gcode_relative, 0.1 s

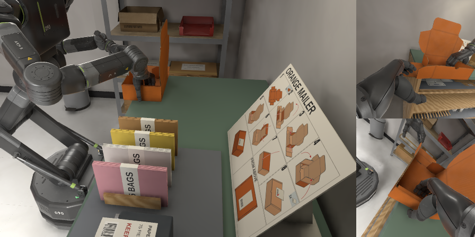R 447 -89 838, 0 -3 -100, 1 100 -3, 52, tips 15 14 124, 21 80 125, 4 80 125, -12 81 122, -27 83 110. L 305 197 857, 37 -74 -56, -92 -22 -33, 80, tips 15 -1 125, 21 -96 126, 4 -96 125, -12 -96 122, -27 -92 108. Base. Camera 699 -1024 1370, -8 82 -56, 99 11 1

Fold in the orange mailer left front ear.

T1 G91 G1 X-0.4 Y-0.2 Z0.2
T2 G91 G1 X-3.1 Y-11.6 Z-1.7 A-0.9 B0.2 C4.1 S77.0
T2 M100 (index) 0.0 2.2 0.3
T2 M100 (ring) 0.0 1.1 0.0
